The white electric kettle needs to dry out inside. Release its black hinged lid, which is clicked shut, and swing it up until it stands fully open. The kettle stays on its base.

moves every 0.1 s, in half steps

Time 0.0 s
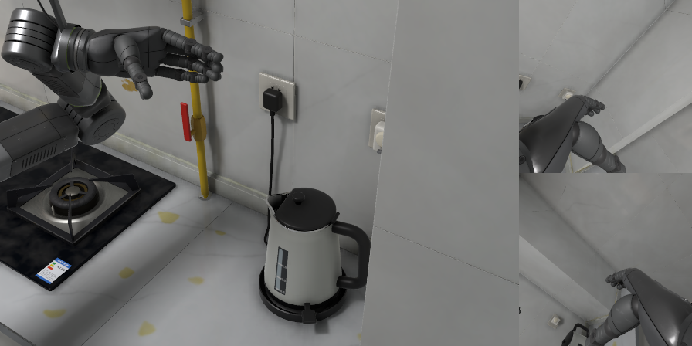C539 R410647357566512575575495434096t515488623i521606624m504606625r487607622l472604602e338703291 L472612443569517429429498430096t515512623i521394624m504394625r487393622l472396602e420666506

R499498498 L499498498
Lm500502500
Li498500500m500519499r500511501l500502501
Li496500500m500544485r500542494l502524507
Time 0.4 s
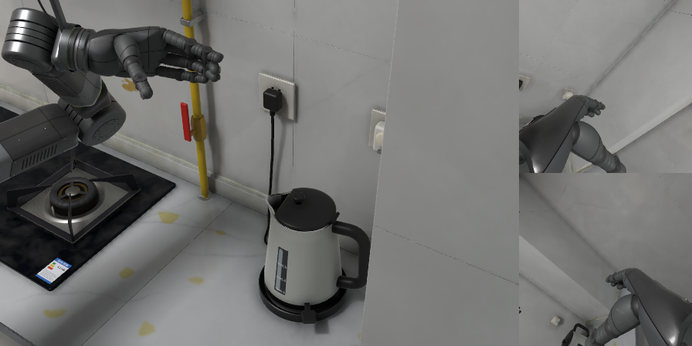C539 R410647357566512575575495434096t515488623i521606624m504606625r487607622l472604602e338703291 L472612443569516429429498430096t515512623i520394624m504405625r487400622l472397603e420667505

Li495500500m502556462r502564467l506554496
Lm502542456r503552448l507562468
Li498500500m502519468r502525456l504539454
Ll502512462
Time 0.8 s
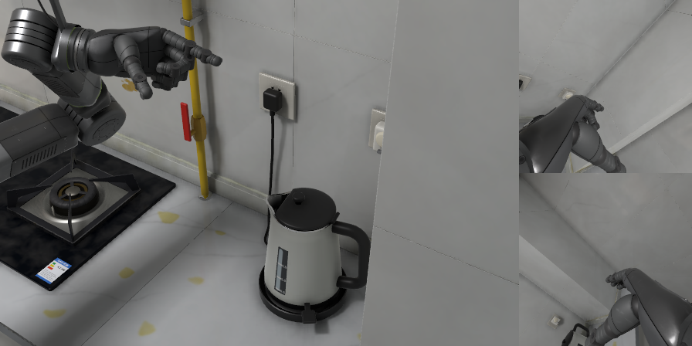C539 R410647357566512575575495434096t515488623i521606624m504606625r487607622l472604602e338703291 L472612443569516429429498430071t515512623i516396624m506456580r490460573l478462570e420667505

Lm500501493
Li499501500m500500495r500499495l501500494
L505508504t500494501i499506501
L512524516502498503500t500489501i500511501l500500499
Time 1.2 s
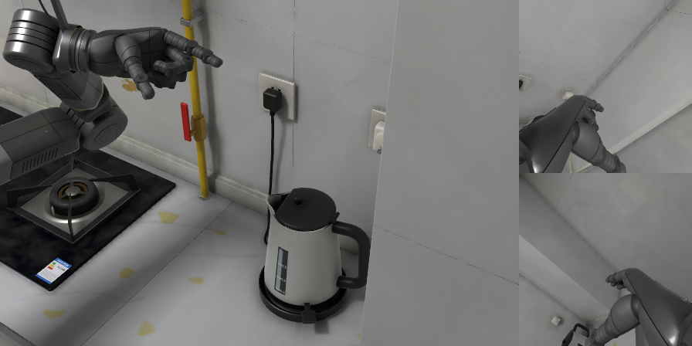C539 R410647357566512575575495434096t515488623i521606624m504606625r487607622l472604602e338703291 L473614444569517429429497430067t515509624i515399625m506456574r490460567l479461560e421668504

L523546530503494505500t500488501i500514501
L532562544504492507500t500487500i500513500
L536574551505490508500t500487500i500513500
L537576552507490507500t500487500i500512500
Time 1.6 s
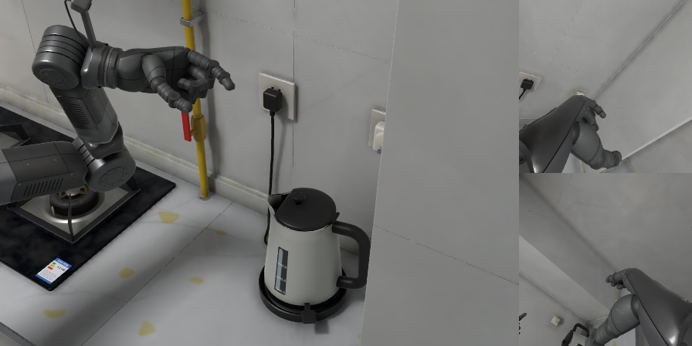C539 R410647357566512575575495434096t515488623i521606624m504606625r487607622l472604602e338703291 L479626452571522433432496427045t515495624i515414625m506456574r490459567l479461560e423686496

L536576551507490507500t500486500i500512500
L536576551505488508500t500494500i500505500r500500499e469568484
L535576549505488508500t501482497i502518497m500500497r500500497l500500498e466558491
L535574549506488510500t500499500i500502500m501500500r500500499l501500500
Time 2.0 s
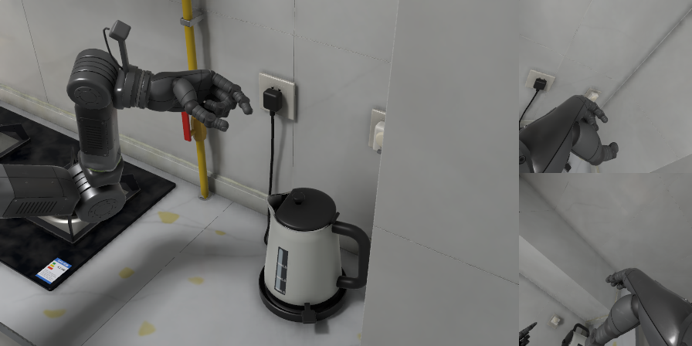C539 R410647357566512575575495434096t515488623i521606624m504606625r487607622l472604602e338703291 L487643464574529440438496422025t515482624i515426625m506456574r490459566l479461559e417702492

L537576548506488510500m500500501
L537576545508488509500t500505501r500500501l500500501
L536578543509486511500t500501500
L536578543507484512500t500499500
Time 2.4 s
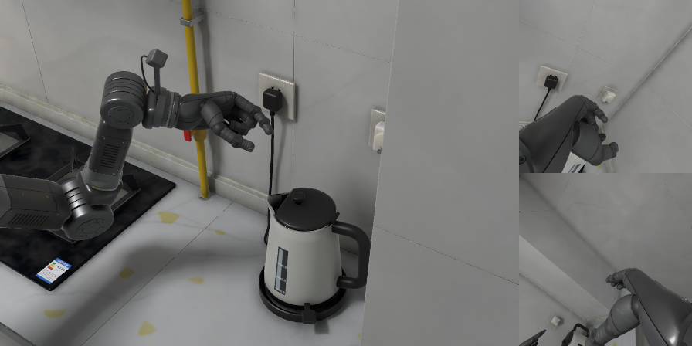C539 R410647357566512575575495434096t515488623i521606624m504606625r487607622l472604602e338703291 L496660475577538448446496416025t515481624i515426625m506456574r490460566l479461559e411711490

R498500497 L537578541507484512500e472520501
L538580538508484514500
L537582536511482517500
L536584532512480519500
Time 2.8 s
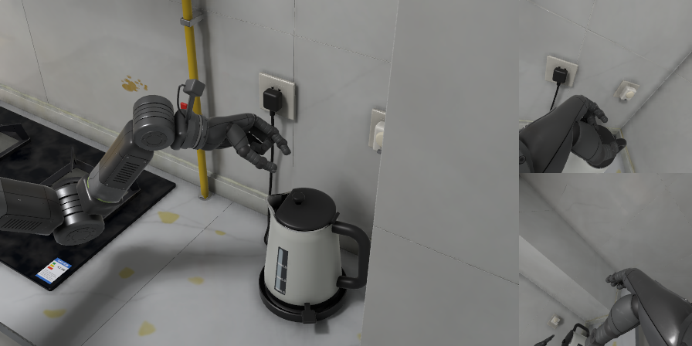C539 R410647357566512575575495434096t515488623i521606624m504606625r487607622l472604602e338703291 L505681485577551462458496409025t515481624i515426625m506456574r490460566l478461560e406715490

L532574520512480516500
L524556509511482514500
L515536502509486511500e507494500
L509520499504490507500e507492503
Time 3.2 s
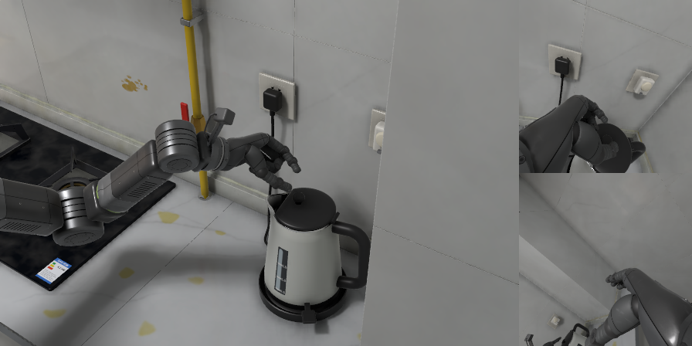C539 R410647357566512574575495434096t515488623i521606624m504606625r487607622l472604602e338703291 L510692487576560474468500405025t515481624i515426625m506456574r490460566l478461560e407715489

L503510498502494503500
hold
hold
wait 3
L498494497
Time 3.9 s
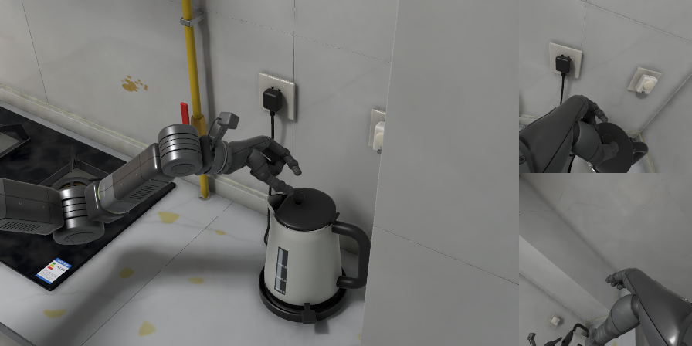C539 R410647357566512575575495434096t515488623i521606624m504606625r487607622l472604602e338703291 L510694488576561477471500404025t515481624i515426625m506456574r490460566l478461560e407715489

hold
L498496497
hold
hold
L504516495501498502500t500497500i500503500
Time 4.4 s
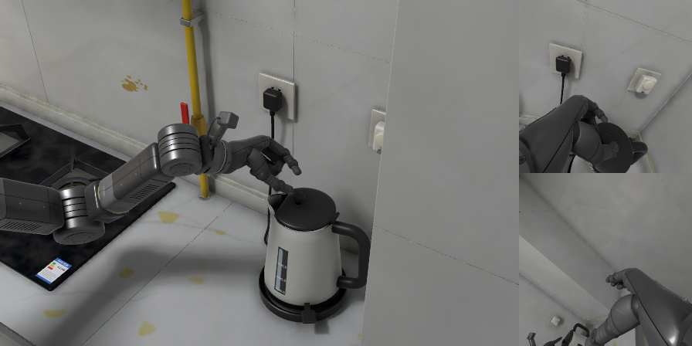C539 R410647357566512575575495434096t515488623i521606624m504606625r487607622l472604602e338703291 L510693487576561477471500404024t515481624i515426625m506456574r490460566l478461560e407715489

L507532493t500496500i500504500m500500499
L507542493t500486497i501513497m500500497r500500498l501500498
L506542494t500499500i500502500m501500500r500501500l501500500
L504534495t501491498i501509498m500500499r500500499l501500499
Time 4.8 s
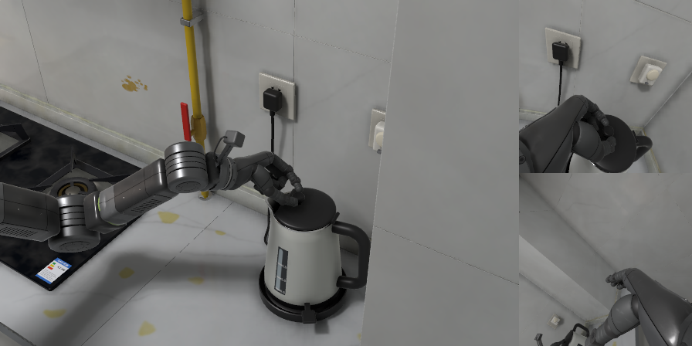C539 R410647357566512575575495434096t515488623i521606624m504606625r487607622l472604602e338703291 L512702486575562478472500404013t515473623i516433624m507457573r490460565l479461559e405718487

L502520496t500506502i499494502m500500502r500500501l500500501
L501510497
Lt499506501i499494501
Li499498500
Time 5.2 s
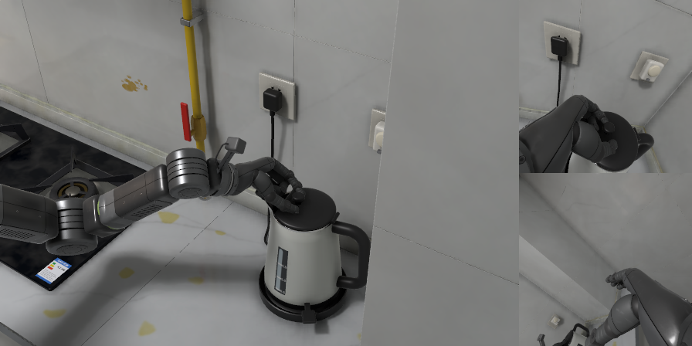C539 R410647357566512575575495434096t515488623i521606624m504606625r487607622l472604602e338703291 L512705486575562478472500404019t515477624i515428626m506457574r490460566l479461559e404719486

Lt500495500i500504500
Lt500489500i500511500
Lt500496499i500505499
Lt501483495i502518495m500500498r500500498l500500498
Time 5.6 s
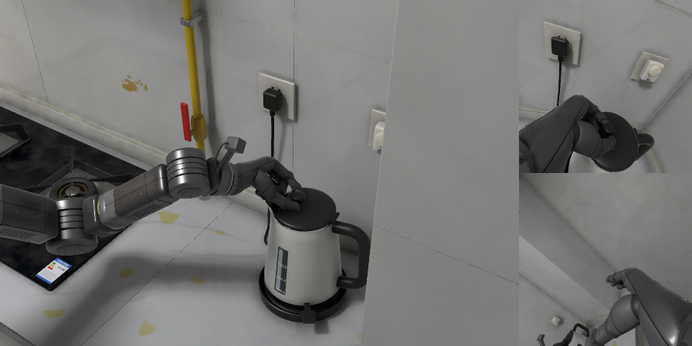C539 R410647357566512574575495434096t515488623i521606624m504606625r487607622l472604602e338703291 L512704486575562478472500404009t516470624i515435625m506457574r490460566l479461559e404719486

Lt503471488i505529487m500500497r500500497l501500497
Li505529488
L499496498499500498500t501479492i503521491m500500497r500500497l501499497
L499498498496500490500t501479492i504523491m500500497r500500497
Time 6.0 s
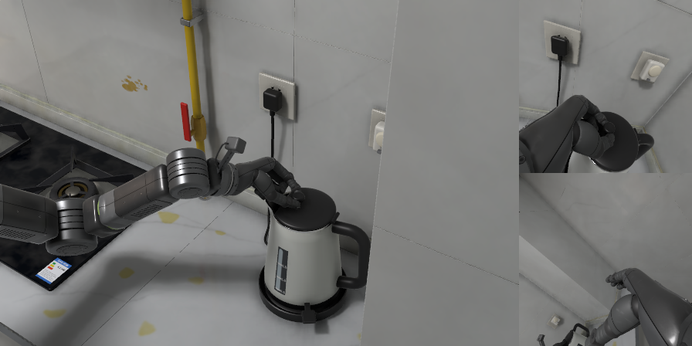C539 R410647357566512575575495434096t515488623i521606624m504606625r487607622l472604602e338703291 L512705486576561477472500404002t516465623i516439624m506456571r490460562l479460556e404719486

L496502498496500482500t502475489i505526488m500500497l501499498e475520494
L496500498495500477500t500479491i502523490m500500497r500500497l500500498
L497496499495500477500t496475489i496527486m500500497l500500498
L497500499495500480500t500474488i502528486m500500497r500499497l500500498
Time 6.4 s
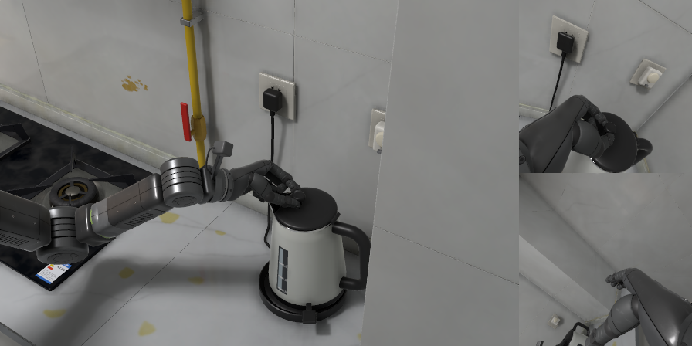C539 R410647357566512574575495434096t515488623i521606624m504606625r487607622l472604602e338703291 L512704486583549475471500404000t516463623i516440625m507456567r490460559l479460552e400723484

L497502499496500482500t504473487m500500497l500499499
L499502498493500481500t503474488i505528486m500500497
L499502498493498481500t502477489i504526487m500499498r499499499l499499500
Lt501479491i503523489m500499498l499499500
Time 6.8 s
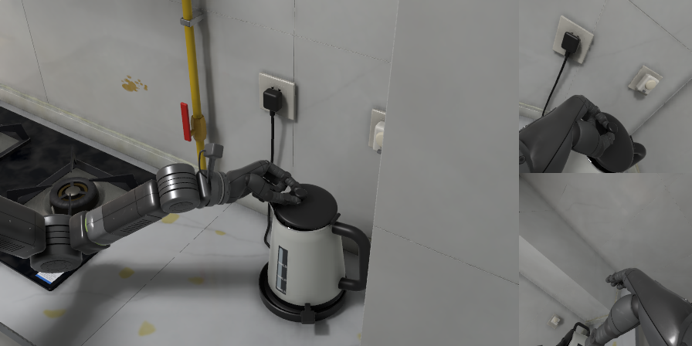C539 R410647357566512575575495434096t515488623i521606624m504606625r487607622l472604602e338703291 L512703486588540474471501404000t517463623i517441624m507456564r490459557l479459551e397726482

Lt501481492i503521491m500499499r499499499
L499510498498500497500t501482492i503519491r500499499
Lt501482493i503519492r500498499l500499500
Lt500483493i502518492
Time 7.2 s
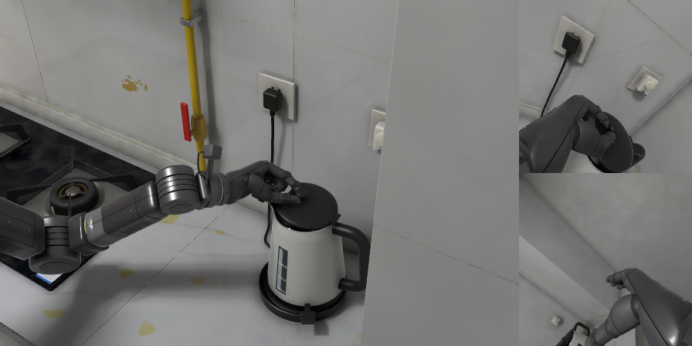C539 R410647357566512575575495434096t515488623i521606624m504606625r487607622l472604602e338703291 L512703486588539474471501404000t519463623i519441624m507455563r490458556l479458550e396727481

Lt499480492i501520491
Lt499482493i501520492
L499504498501500506500t499483494i501518493
L503496498505500516500t496486495i498517493e519480519
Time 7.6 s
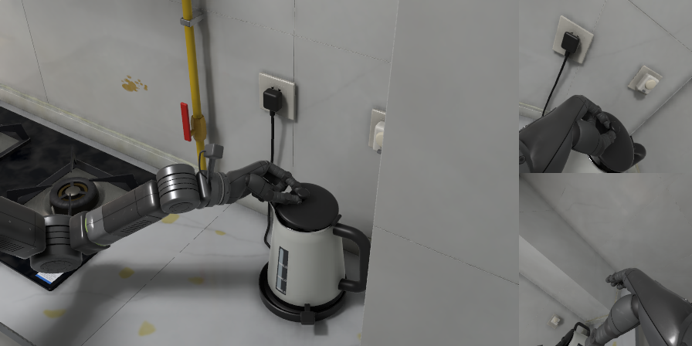C539 R410647357566512575575495434096t515488623i521606624m504606625r487607622l472604602e338703291 L512703486587542474471501404000t519462623i518443624m507455563r490457556l479458550e397726482

L508484495511500521500t497488496i499513495
L514478492515500528500t499491497i501510497
L517474489516500533500t498493498i500507498
L519474488516500533500t498495498i500506498
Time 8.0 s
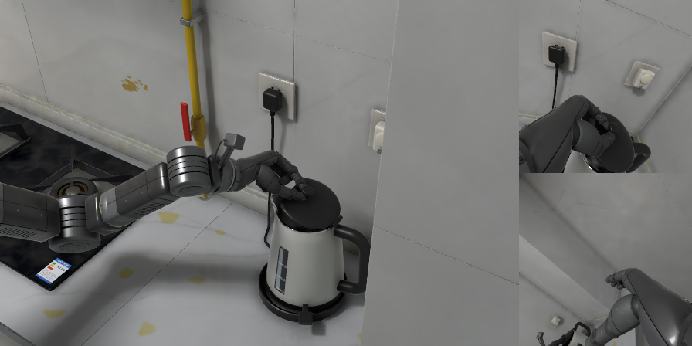C539 R410647357566512574575495434096t515488623i521606624m504606625r487607622l472604602e338703291 L515699485577561480471505404000t517463623i517442625m507455563r490457556l478458551e406718486

L519478488517500532500t499496499i500504499
L519478488517500532500t499497499i500503499e557438512
L519478488517498532500t499498499i500502499m500500501l500501501
L521480489517498532500r500500501
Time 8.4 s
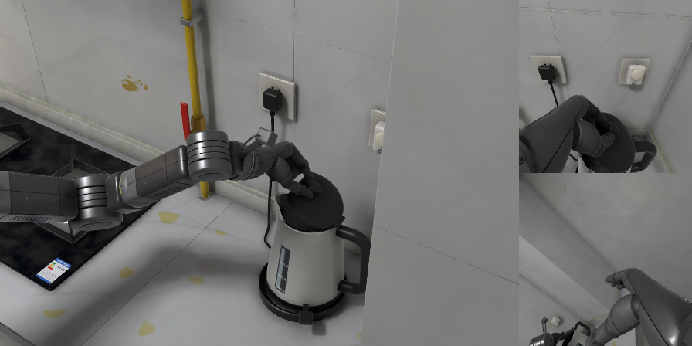C539 R410647357566512574575495434096t515488623i521606624m504606625r487607622l472604602e338703291 L518695483561578489470510405000t517463623i516442625m507455563r490457556l478458551e418706488

L523482488517498532500r500501501
L523482488517500532500i500503499
L524484485517500532500t500499500i500501500r500500499
L527488486519498531500t500501500i500499500
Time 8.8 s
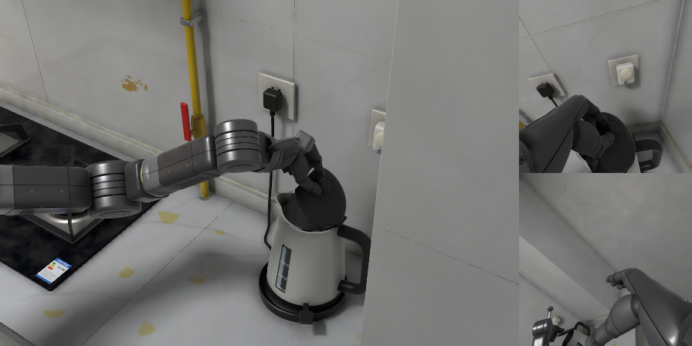C539 R410647357566512574575495434096t515488623i521606624m504606625r487607622l472604602e338703291 L522692481542591500468515407000t517463623i516441625m507455564r490458556l478459551e429694483

L528492485519498531500
L529494482519500531500
L531494481521502530500i500501500
L531496481520502528500
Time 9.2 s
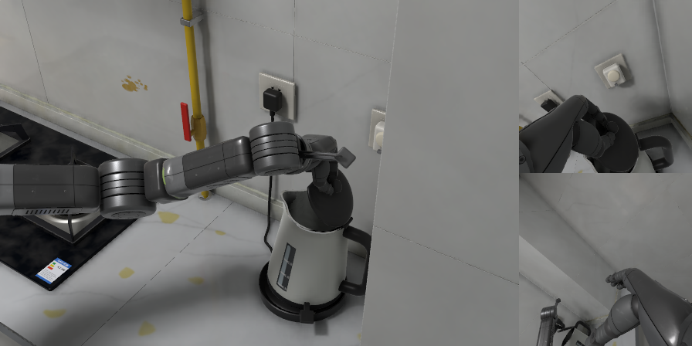C539 R410647357566512574575495434096t515488623i521606624m504606625r487607622l472604602e338703291 L528690479522597514464521409001t518463622i516440625m507455564r490457556l478459551e439685472

L528500480518502524500t497503501i499500500m500501510r500502510l501502508
L523502484515502521500t498498500i500505498m500501508r500502508l501502506
L516502488511502514500t498497500i501506498m500500502r500501503l501500502
L512502493508502509500m500500497r500500497l501500498
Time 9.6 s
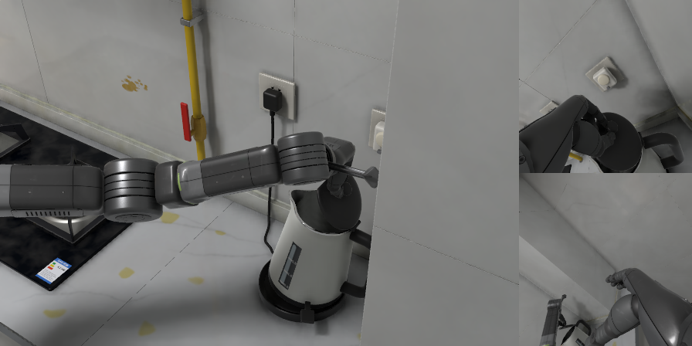C539 R410647357566512574575495434096t515488623i521606624m504606625r487607622l472604602e338703291 L531690477508597523460525412000t518463623i516439625m507456570r490459562l479460556e444676461

L506502494i501506498l501500498
Lt496499499m500500497r500500497l500500498
Lt496500500i501505499m500500497l500500498
Li501504499r499499498l500499498
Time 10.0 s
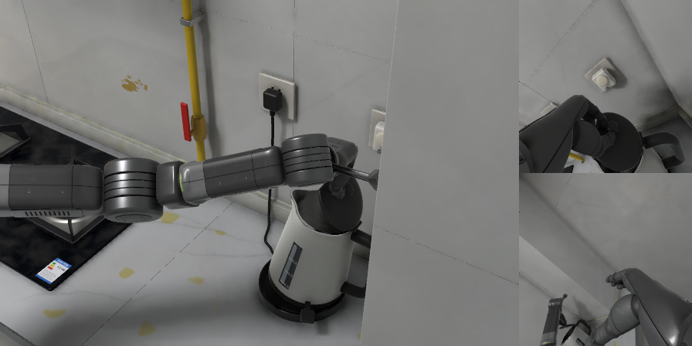C539 R410647357566512575575495434096t515488623i521606624m504606625r487607622l472604602e338703291 L532690476507597524460525412000t518463623i516439625m507456565r490459559l479460553e445675459

Lt497500500i500503499m500500499
L501500497t499500500i500501500m500500501r500500501l500500501
L501496497t500501500i500499500
L498488497t500501500
L498480497t500503500i500498500
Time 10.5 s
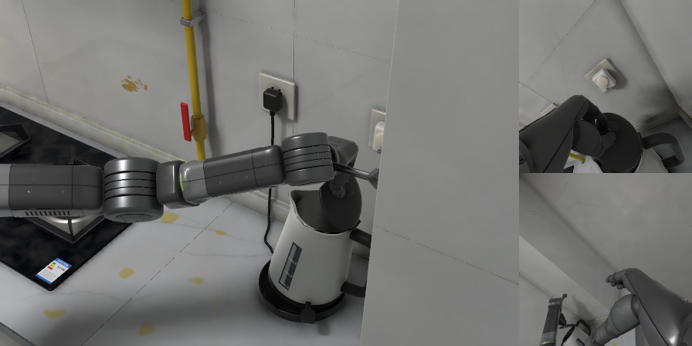C539 R410647357566512575575495434096t515488623i521606624m504606625r487607622l472604602e338703291 L532689476507597524460525412002t518464623i516438625m507456566r490459560l478460554e445675459

L495468496t500503500i500497500
L491454494t500507500i500493500m500500502r500500501l500500501
L482438486t499514501i499487500m500499503r500500502l500500502
L469430477t498519501i499483500m499499504r500502503
